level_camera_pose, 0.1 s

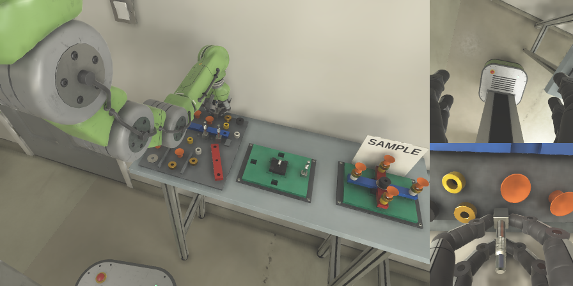R 14 685 800, 7 97 23, -96 0 28, 14, tips 18 -15 146, 18 15 146, -18 5 146, -18 -6 146. L -432 552 646, 0 100 0, 100 0 2, 126, tips 18 74 147, 18 -74 147, -18 -74 147, -18 74 147. Base. Camera 721, 0 74 67, 100 0 0
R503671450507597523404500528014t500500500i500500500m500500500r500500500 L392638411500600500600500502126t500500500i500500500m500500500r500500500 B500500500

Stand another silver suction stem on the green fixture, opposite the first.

R503670450507597523404500528000t500522489i500469484m500470480r500529481
